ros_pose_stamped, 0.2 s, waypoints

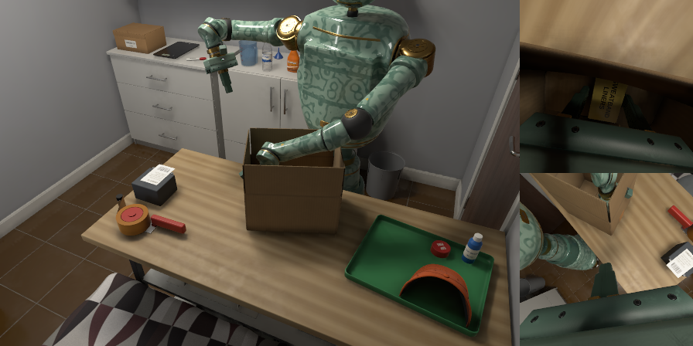R 355 -302 351, 10 42 -90, 97 -23 0, 0. L 479 -38 27, 7 -8 -99, -82 -58 -1, 61. Base. Camera 1260 617 919, -61 -53 -60, -64 77 -2
right_pose: {position: {x: 0.3554, y: -0.3020, z: 0.3512}, orientation: {x: -0.765, y: -0.604, z: -0.176, w: 0.138}}
right_gripper: {position: 0.0000}
left_pose: {position: {x: 0.4791, y: -0.0381, z: 0.0270}, orientation: {x: 0.887, y: -0.458, z: 0.048, w: 0.022}}
left_gripper: {position: 0.0610}
base: {forward: 0.0000, left: 0.0000, turn_left: 0.000}

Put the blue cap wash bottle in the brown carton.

right_pose: {position: {x: 0.3545, y: -0.3017, z: 0.3505}, orientation: {x: -0.766, y: -0.603, z: -0.175, w: 0.136}}
left_pose: {position: {x: 0.4791, y: -0.0381, z: 0.0670}, orientation: {x: 0.887, y: -0.458, z: 0.049, w: 0.022}}
